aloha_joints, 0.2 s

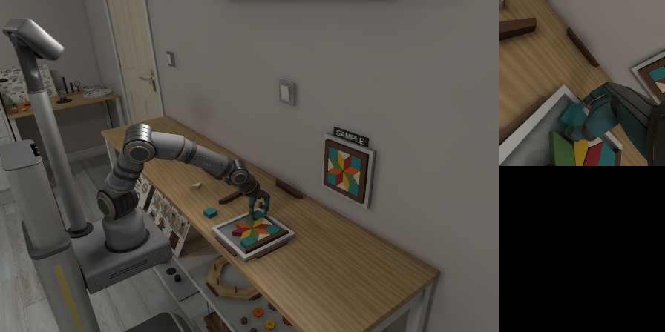R joints 71 29 47 106 -10 27 -25, 478 -197 33, -11 -1 -99, 99 0 -11, 27, tips 13 11 104, 13 64 105, 6 37 55. Torso joints 440. Base. Camera -152 -1101 764, 50 75 -44, 82 -57 -5
[1.244, 0.498, 0.817, 1.855, -0.180, 0.463, -0.439, 0.34, 0.013, 0.011, 0.104, 0.013, 0.064, 0.105, 0.006, 0.037, 0.055, 0.440, 0.000, 0.000, 0.000]

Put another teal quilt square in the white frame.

[1.185, 0.491, 0.771, 1.813, -0.208, 0.558, -0.396, 0.35, 0.013, 0.012, 0.104, 0.013, 0.066, 0.105, 0.006, 0.037, 0.058, 0.440, 0.000, 0.000, 0.000]
